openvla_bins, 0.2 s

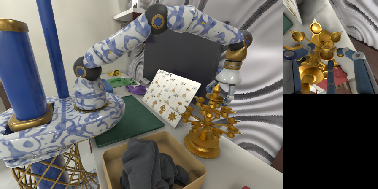R 367 29 582, -1 92 40, 79 26 -56, 55, tips 0 -55 145, 22 14 146, -23 13 146. Base. Camera 1255, 4 -92 -39

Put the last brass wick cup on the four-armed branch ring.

128 128 128 128 128 128 79 128 132 129 127 127 128 129 127 128 128 128 128
